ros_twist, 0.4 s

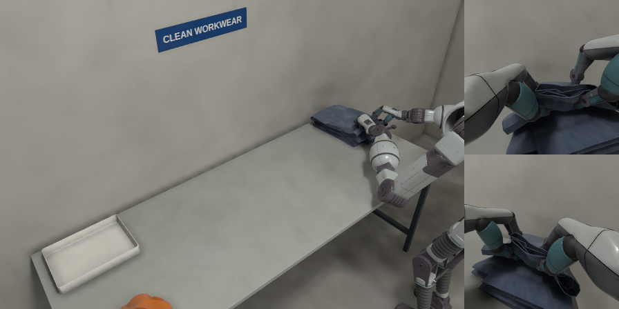R 722 -244 903, 53 44 -73, 81 1 59, 4, tips 17 38 154, 30 60 154, 9 65 156. L 748 -160 895, 55 -42 -73, -81 -2 -59, 7, tips 23 -36 154, 31 -64 155, 3 -62 155. Base. Camera -443 1646 2176, 67 -46 -58, -60 -80 -4

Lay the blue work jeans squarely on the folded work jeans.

right_twist: {linear: {x: -0.014, y: 0.002, z: -0.042}, angular: {x: 0.00, y: 0.00, z: 0.00}}
right_gripper: {position: 0.000}
right_thumb: {thumb_x: 0.000, thumb_y: 0.000, thumb_z: 0.000}
right_index: {index_x: 0.000, index_y: 0.000, index_z: 0.000}
right_middle: {middle_x: 0.000, middle_y: 0.000, middle_z: 0.000}
left_twist: {linear: {x: -0.018, y: 0.003, z: -0.033}, angular: {x: 0.00, y: 0.00, z: 0.00}}
left_gripper: {position: 0.000}
left_thumb: {thumb_x: 0.000, thumb_y: 0.000, thumb_z: 0.000}
left_index: {index_x: 0.000, index_y: 0.000, index_z: 0.000}
left_middle: {middle_x: 0.000, middle_y: 0.000, middle_z: 0.000}
cmd_vel: {linear: {x: 0.000, y: 0.000}, angular: {z: 0.000}}
